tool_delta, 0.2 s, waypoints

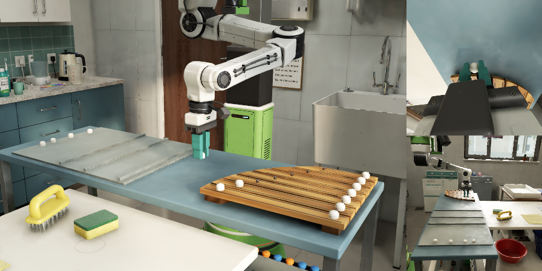R -7 379 1181, 0 100 0, 55 0 84, 21. Base. Camera 470, 0 27 96, 100 0 0

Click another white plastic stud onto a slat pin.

R445507500500500500479 B500500500
